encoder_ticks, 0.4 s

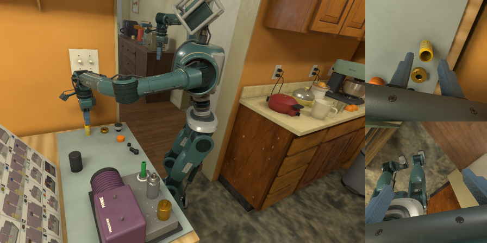R joints -1 123 35 136 -44 86 -125, 252 -244 345, 0 0 -100, 0 -100 0, 110. L joints 81 36 -91 78 84 -83 73, 541 205 93, 0 0 -100, 50 -87 0, 39. Torso joints 465. Base. Camera 157 1067 604, -8 -88 -47, -99 1 13
2042,3451,2445,3595,1547,3027,627,110,2975,2455,1012,2941,3009,1108,2877,39,465,0,0,2048

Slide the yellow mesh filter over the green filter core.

2042,3451,2445,3595,1547,3027,627,110,2930,2443,1005,2913,2982,1151,2867,39,465,0,0,2048
